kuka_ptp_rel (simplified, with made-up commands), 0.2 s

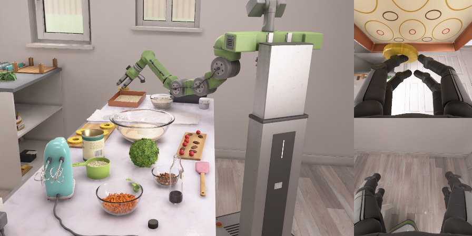R joints 25 -18 96 81 116 153 -155, 479 -380 1150, 64 -30 -71, -42 -91 0, 126, tips 18 -74 147, 18 74 147, -18 74 147, -18 -74 147. L joints 23 47 17 59 125 104 84, 699 558 1008, 37 56 -74, -83 56 1, 17, tips 18 16 147, 18 -17 147, -18 -10 145, -18 10 145. Torso joints 627. Base. Camera -1472 1184 1519, 86 -40 -30, -42 -91 3

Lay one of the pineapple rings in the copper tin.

R: PTP_REL {A1 0.02, A2 -0.11, A3 0.10, A4 0.06, A5 -0.02, A6 0.05, A7 -0.05}
L: PTP_REL {A1 -2.68, A2 5.49, A3 -3.91, A4 -5.89, A5 1.72, A6 -5.19, A7 4.38}
L: GRIP(1.9)
